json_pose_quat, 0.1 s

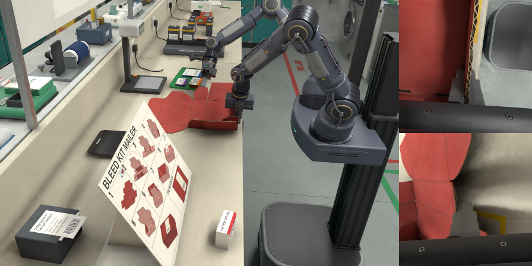R 587 -139 60, 17 61 -77, 5 -79 -61, 0. L 420 73 29, 0 -15 -99, -100 0 0, 3. Base. Camera 471 1431 744, 7 -86 -50, -100 -9 3
{"right": {"position": [0.587, -0.139, 0.060], "rotation": [0.324, -0.942, 0.004, -0.087], "gripper": 0.000}, "left": {"position": [0.420, 0.073, 0.029], "rotation": [0.053, 0.706, -0.704, 0.055], "gripper": 0.003}, "base": [0.000, 0.000, 0.000]}

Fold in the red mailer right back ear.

{"right": {"position": [0.587, -0.113, 0.083], "rotation": [0.324, -0.942, 0.003, -0.086]}, "left": {"position": [0.420, 0.072, 0.029], "rotation": [0.055, 0.702, -0.708, 0.055], "gripper": 0.000}}
